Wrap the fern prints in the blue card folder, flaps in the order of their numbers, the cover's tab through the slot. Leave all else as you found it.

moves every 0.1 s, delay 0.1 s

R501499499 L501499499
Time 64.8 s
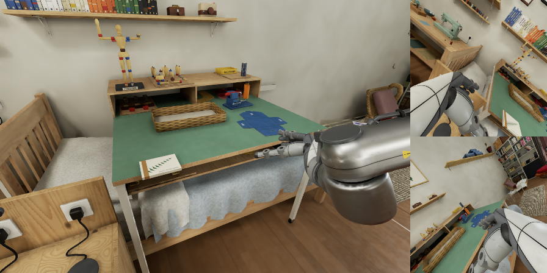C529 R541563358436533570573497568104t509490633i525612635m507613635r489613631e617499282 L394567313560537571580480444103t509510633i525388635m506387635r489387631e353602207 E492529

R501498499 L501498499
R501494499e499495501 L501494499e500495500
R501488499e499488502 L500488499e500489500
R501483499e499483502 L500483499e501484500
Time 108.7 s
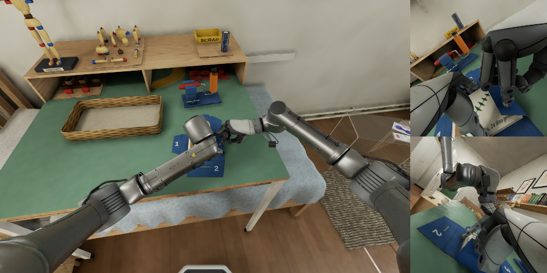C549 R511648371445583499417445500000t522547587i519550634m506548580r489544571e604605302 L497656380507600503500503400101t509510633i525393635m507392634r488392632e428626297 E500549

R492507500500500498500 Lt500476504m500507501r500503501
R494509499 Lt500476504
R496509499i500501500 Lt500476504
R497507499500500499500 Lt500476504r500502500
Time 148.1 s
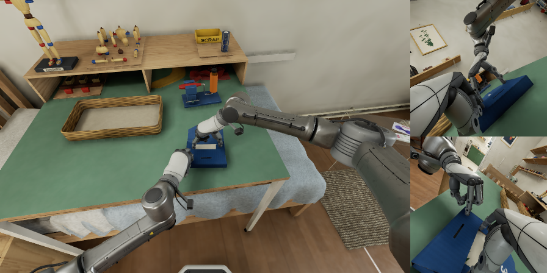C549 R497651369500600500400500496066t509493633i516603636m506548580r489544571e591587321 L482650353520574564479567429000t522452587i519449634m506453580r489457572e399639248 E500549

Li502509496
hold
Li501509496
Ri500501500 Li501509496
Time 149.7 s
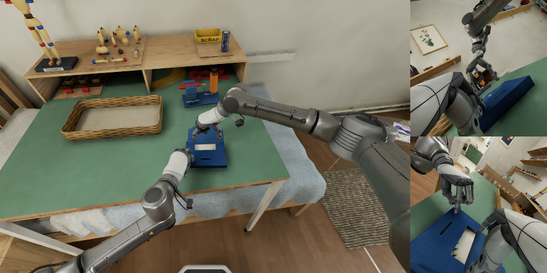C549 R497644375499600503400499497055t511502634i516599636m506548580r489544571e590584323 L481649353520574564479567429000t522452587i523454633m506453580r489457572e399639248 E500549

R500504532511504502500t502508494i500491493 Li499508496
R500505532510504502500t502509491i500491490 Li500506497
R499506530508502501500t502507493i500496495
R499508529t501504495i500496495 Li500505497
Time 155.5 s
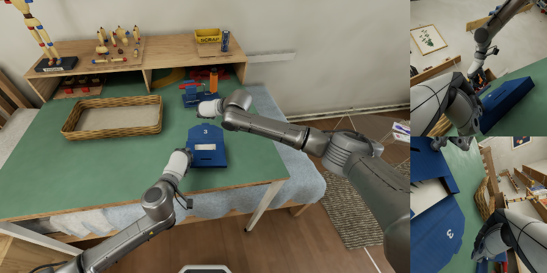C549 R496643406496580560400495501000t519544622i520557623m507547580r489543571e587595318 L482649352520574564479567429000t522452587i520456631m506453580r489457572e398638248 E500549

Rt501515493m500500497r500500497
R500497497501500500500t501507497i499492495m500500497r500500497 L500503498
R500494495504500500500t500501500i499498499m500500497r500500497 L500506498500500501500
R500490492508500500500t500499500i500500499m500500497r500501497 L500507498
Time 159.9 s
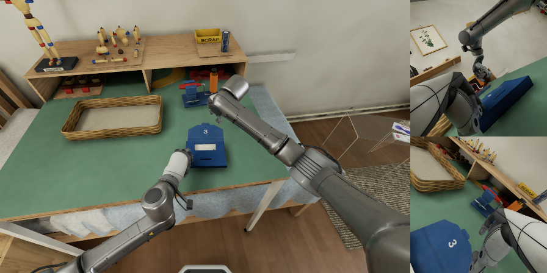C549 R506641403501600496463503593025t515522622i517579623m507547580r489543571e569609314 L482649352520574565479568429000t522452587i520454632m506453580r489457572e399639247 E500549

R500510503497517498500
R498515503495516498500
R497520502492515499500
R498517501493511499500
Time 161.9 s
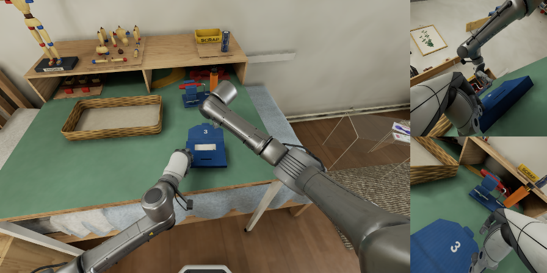C549 R504651406504599489474511596029t515519622i516582623m507547580r489543571e560608316 L482649352520574565479568429000t522452587i520454632m506453580r489457572e399639247 E500549

R497500501503483501500
R497500501503483501500
R496500501503482501500
R496500501503482501500
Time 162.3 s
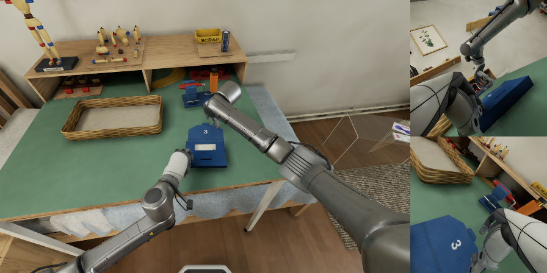C549 R502652406505600494453508588029t515519622i516582623m507547580r489543571e563607316 L482649352520574565479568429000t522452587i520454632m506453580r489457572e399639247 E500549

R497500501503483501500
R497500501503483501500
R497501501503483501500
R497501501503483501500
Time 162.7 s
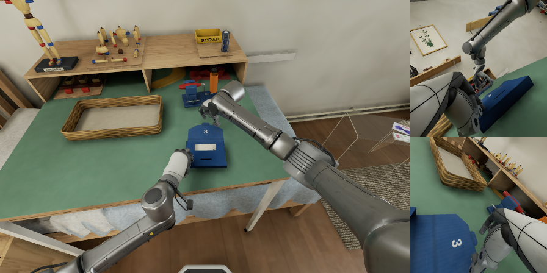C549 R500652407505600501428503570029t515519622i516582623m507547580r489543571e566604318 L482649352520574565479568429000t522452587i520454632m506453580r489457572e399639247 E500549

R497500501503483501500
R497499501503483500500
R497500501502482500500
R497500501502482501500
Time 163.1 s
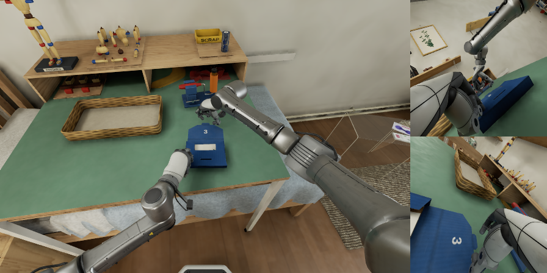C549 R499653408503600507413500549029t515519622i516582623m507547580r489543571e566601321 L482649352520574565479568429000t522452587i520454632m506453580r489457572e399639247 E500549

R497500500503483501500
R497500501503483501500
R498501501503482500500
R498502501503483500500
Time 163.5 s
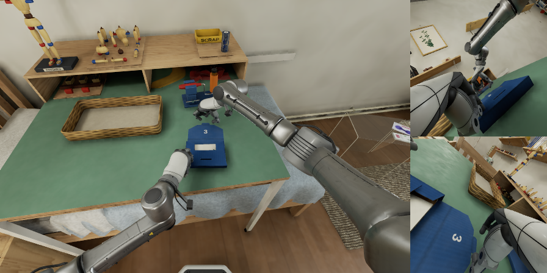C549 R497653409500599511403497523029t515519622i516582623m507547580r489543571e563596324 L482649352520574565479568429000t522452587i520454632m506453580r489457572e399639247 E500549

R498507501502488500500
R498511501501492500500
R499511500
R500508499
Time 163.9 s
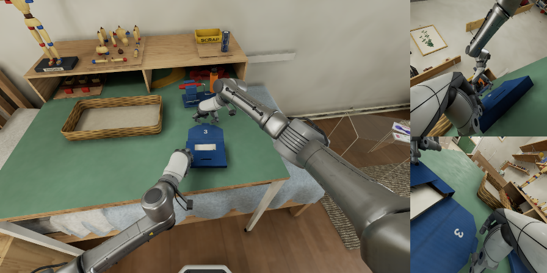C549 R496656410497599514400496504029t515519622i516582623m507547580r489543571e556592326 L482649352520574565479568429000t522452587i520454632m506453580r489457572e399639247 E500549

R501504498
hold
hold
R500500499t500501500i500498500
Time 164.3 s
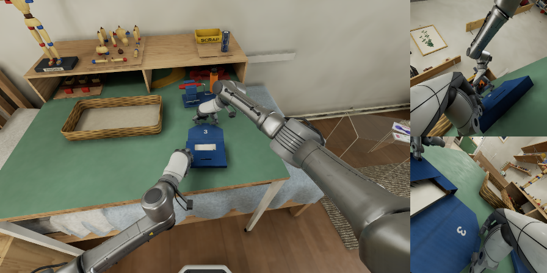C549 R496658410497599514400497503029t515519622i516582623m507547580r489543571e555592326 L482649352520574565479568429000t522452587i520454632m506453580r489457572e399639247 E500549

Rt501504500i501495500
hold
Ri501495500
Rt500504500i500495500
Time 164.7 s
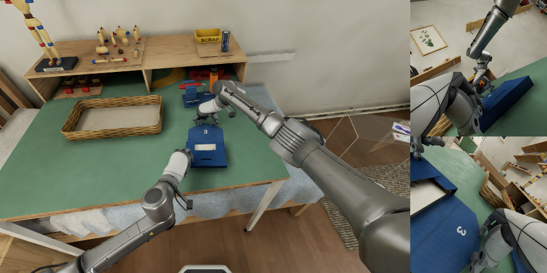C549 R496659410497599514400497503025t515521622i517578623m507547580r489543571e555592326 L482649352520574565479568429000t522452587i520454632m506453580r489457572e399639247 E500549

Ri500495500
Rt500504500i500495500
Rt501504500i500501500
Rt501504500i500501500
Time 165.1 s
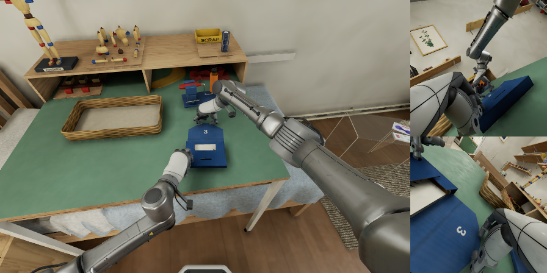C549 R496658410497599514400497503021t515523622i517574624m507547580r489543571e555592326 L482649352520574565479568429000t522452587i520454632m506453580r489457572e399639247 E500549

Rt501505500
hold
Rt501505500
Rt501505500
Rt501505500
Rt500501500
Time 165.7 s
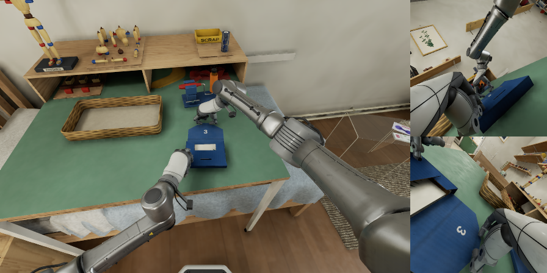C549 R496658410497599514400497503017t516527623i517575624m507547580r489543571e555592326 L482649352520574565479568429000t522452587i520454632m506453580r489457572e399639247 E500549

Rt500506498i501493498m500500499r500500499
Rt501513496i502487495m500500496r500500497
Rt502517495i503484494
Rt502517495m500500497r500500497
Rt502517495m500500497r500500497
Rt501517495m500500497r500500497
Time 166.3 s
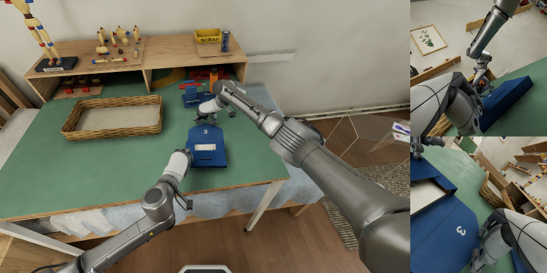C549 R496658410497599514400497503017t516527622i518574624m507547576r489543568e555592326 L482649352520574565479568429000t522452587i520454632m506453580r489457572e399639247 E500549

Rt501517495m500500497r500500497
Rt501517495m500500497r500501497
Rt501517495m500500497r500501497
R500499498501500500500t501517495m500500497r500501497
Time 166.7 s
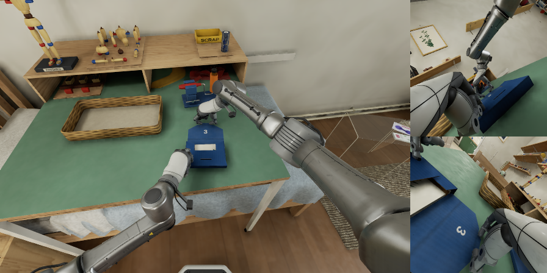C549 R496658410497599514400496504017t516527622i518574624m507547572r489544564e555592326 L482649352520574565479568429000t522452587i520454632m506453580r489457572e399639247 E500549

R500496498503500500500t501517495m500501497r500501498
R501492498506499500500t501517495
R501489497508499500500t502518494r500502499e522507494
R501486496511500500500t502518494i503484493
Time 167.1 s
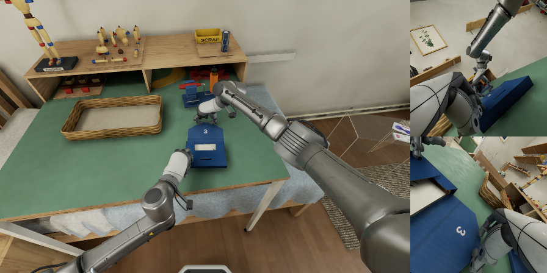C549 R496657410497598519400496503017t516527623i518574624m507548569r489545561e559594325 L482649352520574564479567429000t522452587i520454632m506453580r489457572e399639247 E500549

R501485494513500500500t500510498i501492498r500501499
R500484493513500501500t498492505i498507506m500499512r500497511
R500490495508500501500t499495505i498505506
R501497498503500500500t499498503i499502504r500498509
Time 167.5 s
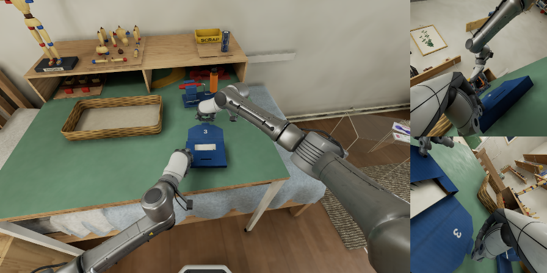C549 R496650409497593536400496502000t519544619i520558619m507547571r489545563e571600321 L482649352520574565479568429000t522452587i520454632m506453580r489457572e399639247 E500549

R500500500i500497501
R500500500t501504500i501496500
R500499499t501504500i501495500 L500500500500500500500
Rt501504500
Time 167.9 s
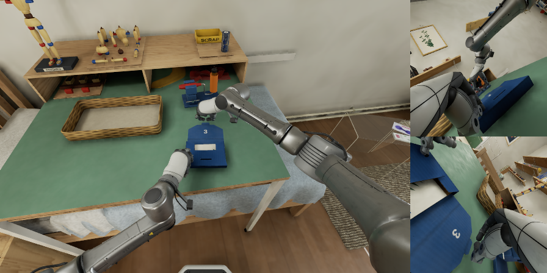C549 R496650409497592538400496502000t518542622i519561624m507547580r489543571e572600320 L482649352520574565479568429000t522452587i520454632m506453580r489457572e399639247 E500549

Rt500501500i500499500
Rt501507497i501493496m500500498r500500498
Rt501513494i502487492m500500496r500500497
R500500500499500500500t501514494i502487492m500500497
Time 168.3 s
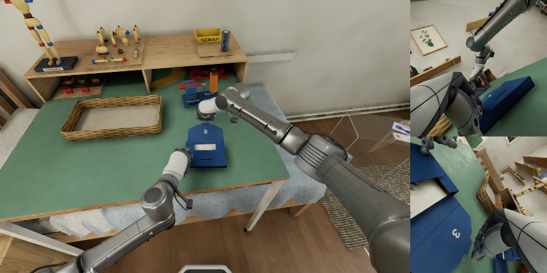C549 R496650408497592538400496502000t519545622i520558624m507547580r489543571e572600319 L481649352520574565479568429000t522452587i520456631m506453580r489457572e399639247 E500549

R500504501495500500500t500503498i501497497m500500499r500500499 L501504497
R499508503491500500500t498488501i498511500m500500502r500500502 L501506497499499501500
R499508504489500500500t496480501i494519501m500500503r500500503
R499509504488500500500t497481501
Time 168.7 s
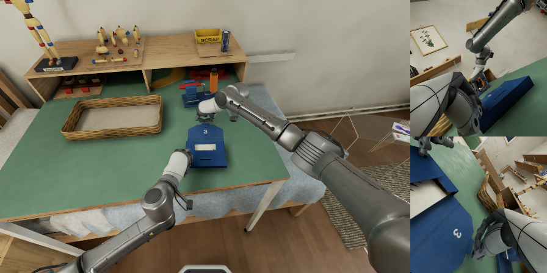C549 R496652409497595532400496503000t519544621i521559622m507547577r489543569e569598322 L482649352520574565479567429000t522452587i520455632m506453580r489457572e399639247 E500549

R499509504489500500500
R499507502491500500500t500499500i499500500 L500505499
R500503500495500499500t500499500i500501500
Rt499497500i499504500
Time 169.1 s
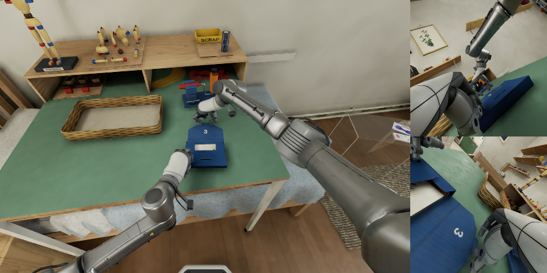C549 R496656410496599516400496503019t516526622i517575624m507547580r489543572e557592326 L482649352519574564479567429000t522452587i520454632m506453580r489457572e399639247 E500549

Rt499492500i499508500
R501499499500500500500
hold
R500499499
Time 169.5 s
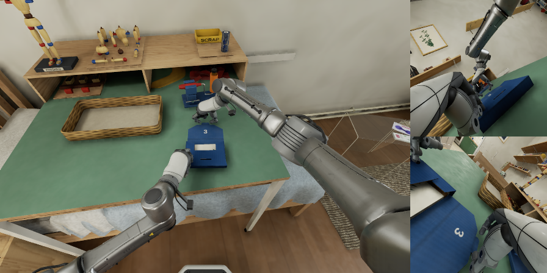C549 R496656410497599514400497503027t515521622i516581624m507547580r489543572e556591327 L481649352519574564479567429000t522452587i520454632m506453580r489457572e399639247 E500549

hold
R500500499
R500503499
R500506499
R500505499
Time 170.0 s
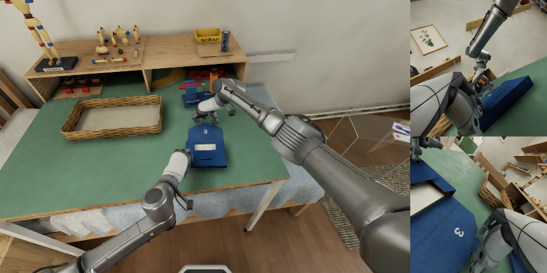C549 R495657410497599514400497503029t515519622i516582624m507547580r489543572e555590327 L482649352519574564479567429000t522452587i520454632m506453580r489457572e399639247 E500549

R500503499
hold
hold
Rt500503501i500498500
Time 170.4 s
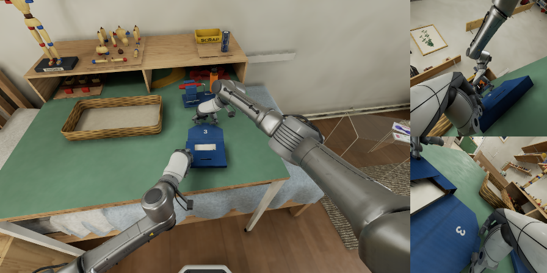C549 R495659411497599514400497503029t515519622i516582624m507547580r489543572e554591327 L482649352519574564479567429000t522452587i520454632m506453580r489457572e399639247 E500549

Rt501506501i501496500
Ri501496500
R500501498i501495500
R500501498t501504500i501495500
Rt501504500i500495500
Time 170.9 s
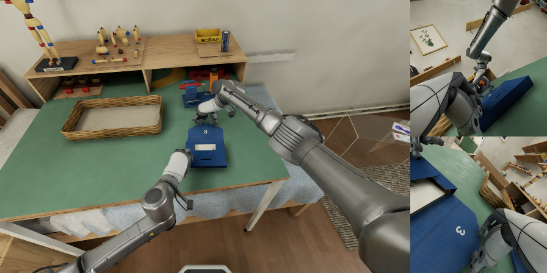C549 R496658411497599514400497503023t515523622i517578624m507547580r489543572e554590327 L481649352519574564479567429000t522452587i520454632m506453580r489457572e399639247 E500549

Rt501504500i500495500
Rt501504500i500495500
Rt500499500i501495500
Rt500506499i501494498r500500499
Rt501515496i502486494m500500497r500500497
Rt502524493i504479489
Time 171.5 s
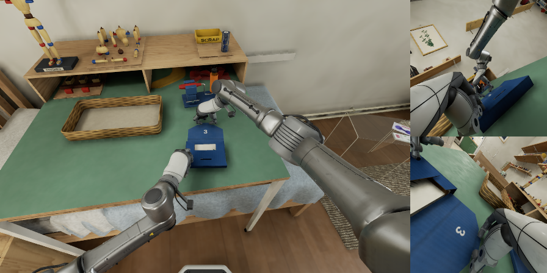C549 R495658411497599514400497503019t515525622i518572624m507547580r489543571e554591327 L482649352519574564479567429000t522452587i520454632m506453580r489457572e399639247 E500549

Rt502525492i504477488m500500496r500500497
Rt503526492m500500497r500500497
Rt503526492i505477488m500500497r500500497
Rt503525492m500500497r500500497
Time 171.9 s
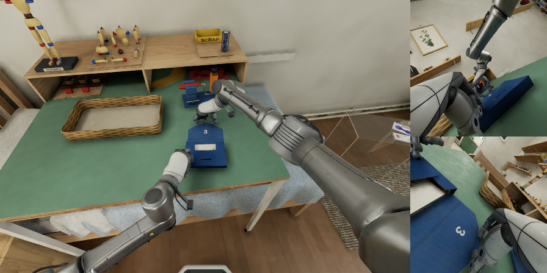C549 R495658411497599514400497503018t515525622i517572624m507547575r489544567e554591327 L482649352519574564479567429000t522452587i520454632m506453580r489457572e399639247 E500549

Rt503525492m500500497r500501497
R500501497t503525492m500500497r500501497
R500499497t503525492m500500497r500501497
R500496497502499500500t503525492m500500497r500501497
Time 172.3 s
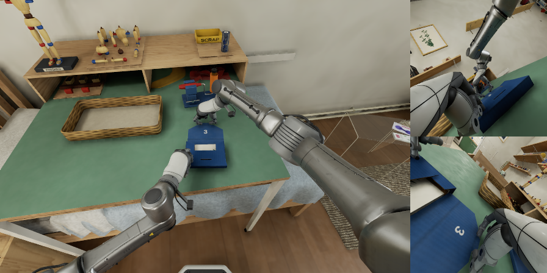C549 R496658411497599514400497504018t516526623i522572624m507547572r489544564e554591327 L482649352519574564479567429000t522452587i520454632m506453580r489457572e399639247 E500549

R500492497504499500500t503525491i500476487m500501497
R501488496506499500500t503525491r500501499
R501484495508499500500
R501484494508500500500
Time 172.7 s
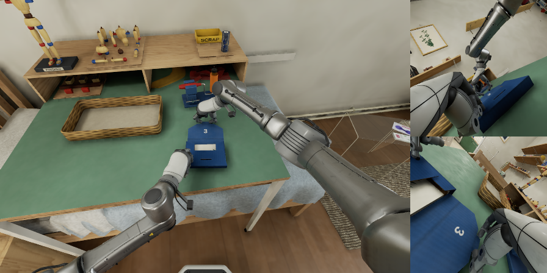C549 R496655411497598520400497503018t516526623i517572624m507548568r489545561e560593325 L482649352519574564479567429000t522452587i520454632m506453580r489457572e399639247 E500549

R500483493508500501500
R500483492510500501500
R500484491512500500500
R501485489514499500500
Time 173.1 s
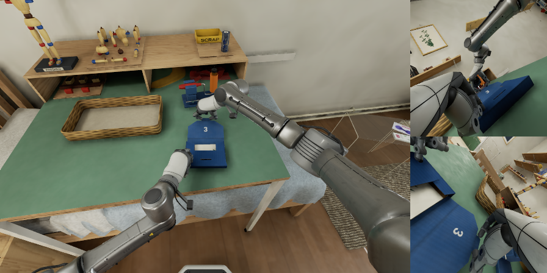C549 R496648409497594533400496503018t516526623i518572624m507548568r489546561e570598322 L481649352519574564479567429000t522452587i520454632m506453580r489457572e399639247 E500549

R501485488516499501500
R500486487516500501500
R500486486517500500500
R500487484518499500500
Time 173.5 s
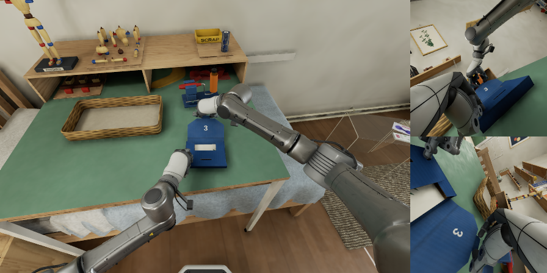C549 R496641405497584554400495502018t516526623i518572624m507548568r489546561e579605314 L481649352519574564479567429000t522452587i520454632m506453580r489457572e399639247 E500549

R500488483518499500500
R500489483517500501500
R500491484516500501500
R500494486513500500500t503517495i503484493
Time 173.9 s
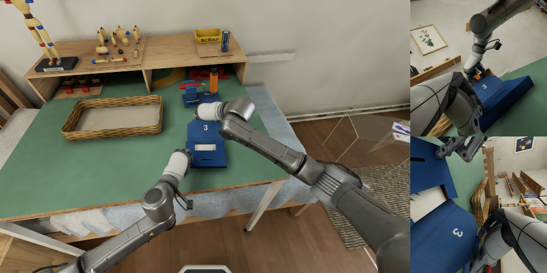C549 R496635399496566575400494500018t516526623i518572624m507548568r489546561e584615304 L481649352519574564479567429000t522452587i520454632m506453580r489457572e399639247 E500549

R500497492t500504499i500496499
Rt500499500i500501500
R500501500500499500500
Rt500498500i500502500m500500501
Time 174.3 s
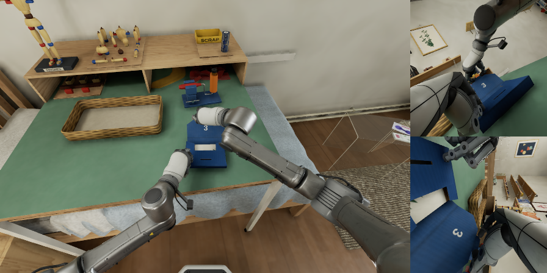C549 R496632396496557582400494499018t516526623i518572624m507548568r489546561e584620298 L481649352519574564479567429000t522452587i520454632m506453580r489457572e399639247 E500549

R500500500500500500500t499496500i499506500m500499506r500498505
Rt499496500i499506500r500499506
Rt500498499m500500506r500499506
Ri500502499m500500506r500499506
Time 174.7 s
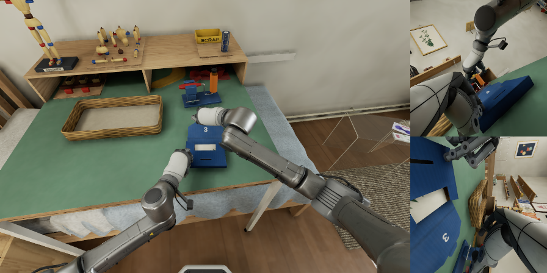C549 R496633396496557582400494499024t515522623i517577624m507547573r489544565e584620298 L481649352519574564479567429000t522452587i520454632m506453580r489457572e399639247 E500549

Rt500501500m500500506
R501500500498501500500
R502500501493505502500r500500501
R503499502489509504500r500500501
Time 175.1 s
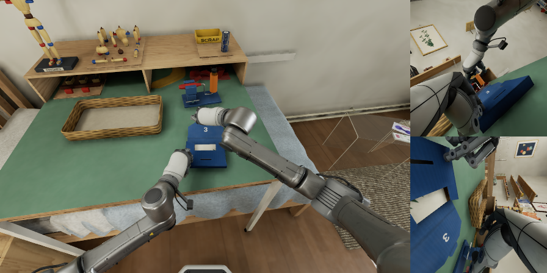C549 R496633396496558581400494500025t515522622i517579623m507547579r489543570e584620299 L481649352519574564479567429000t522452587i520454632m506453580r489457572e399639247 E500549

R504499503487510505500
R504499503486510505500
R504499503486511505500
R504500503486511504500
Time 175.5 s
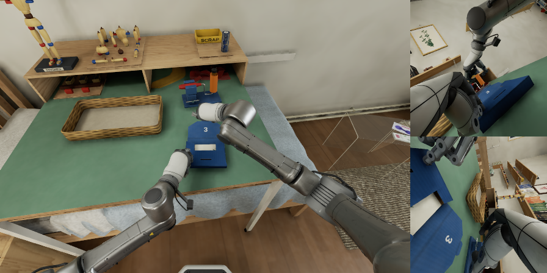C549 R498633397502572569402488515024t515523622i517579623m507547580r489543571e580620300 L481649352519574564479567429000t522452587i520454632m506453580r489457572e399639247 E500549

R504500503486510504500
R505500503487510504500
R505500503487510504500
R504500503486510505500
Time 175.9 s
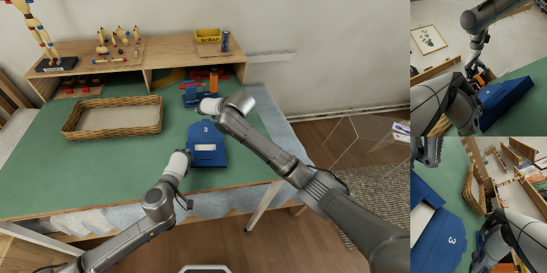C549 R500634398507585552407487533024t515523622i517579623m507547580r489543571e575619304 L481649352519574564479567429000t522452587i520454632m506453580r489457572e399639247 E500549

R504500503486510505500
R505500504487510504500
R504501504487510504500
R504501504487510505500
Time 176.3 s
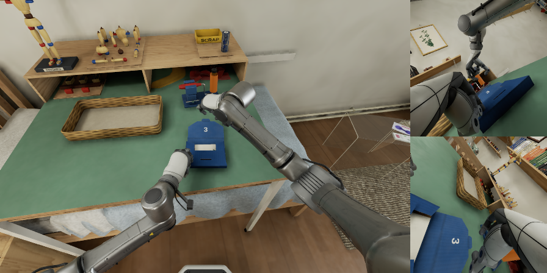C549 R502635399507595531414490549024t515523622i517579623m507547580r489543571e571617307 L481649352519574564479567429000t522452587i520454632m506453580r489457572e399639247 E500549

R504502503486510505500
R504502504486510504500
R504501504488511504500
R504503504490512503500
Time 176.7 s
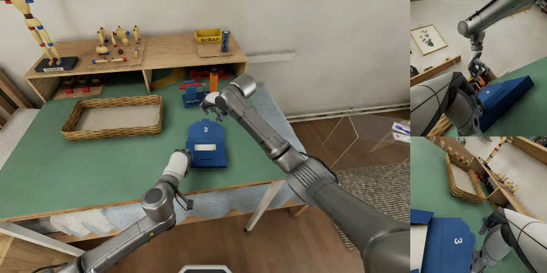C549 R503636400503599510423496564024t515523622i517579623m507547580r489543571e567613311 L481649352519574564479567429000t522452587i520454632m506453580r489457572e399639247 E500549

R503504504494514502500
R503505504497516500500
R503506504499517499500
R501506504499518499500e495501499
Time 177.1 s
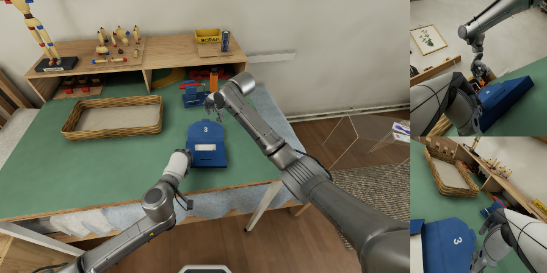C549 R505638401500600499438501579024t515523622i517579623m507547580r489543571e563613311 L481649352519574564479567429000t522452587i520454632m506453580r489457572e399639247 E500549

R500507504499518499500e500497502
R501507504499517499500e501496504
R501508504499517499500e498496504
R500508504499517499500e493497503
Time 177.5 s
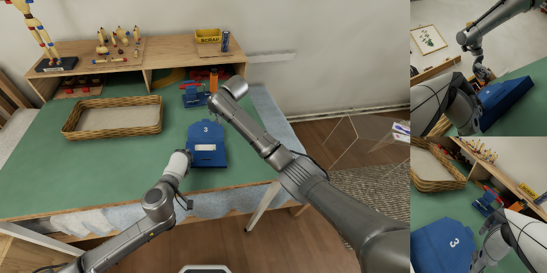C549 R505641403501600497459503591024t515523622i517579623m507547580r489543571e562613312 L482649352519574564479567429000t522452587i520454632m506453580r489457572e399639247 E500549

R499510503498517499500e492495504
R499510502497515499500e494494506
Re497495505
R501501500
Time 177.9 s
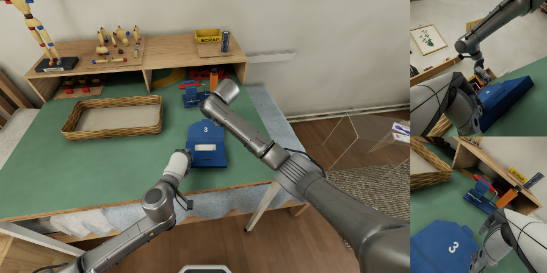C549 R505646405501600493486507599024t515523622i517579623m507547580r489543571e560611313 L482649352519574564479567429000t522452587i520454632m506453580r489457572e399639247 E500549

R501500500500500500500
hold
R500499499
R500502499499502500500
